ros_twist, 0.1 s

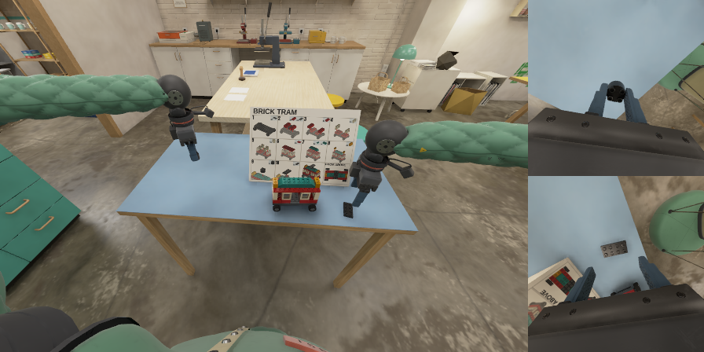R 557 -252 97, 0 0 -100, -98 20 0, 77. L 620 311 165, 0 1 -100, -89 -46 -1, 30. Base. Head 6 43. Camera 142 9 541, 72 8 -69, 11 -99 0

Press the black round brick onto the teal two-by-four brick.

right_twist: {linear: {x: -0.003, y: -0.017, z: -0.083}, angular: {x: 0.00, y: 0.00, z: 0.00}}
right_gripper: {position: 0.077}
left_twist: {linear: {x: -0.028, y: -0.263, z: 0.001}, angular: {x: -0.03, y: 0.04, z: -0.29}}
left_gripper: {position: 0.020}
cmd_vel: {linear: {x: 0.000, y: 0.000}, angular: {z: 0.00}}
head: {pan: 0.00, tilt: 0.00}
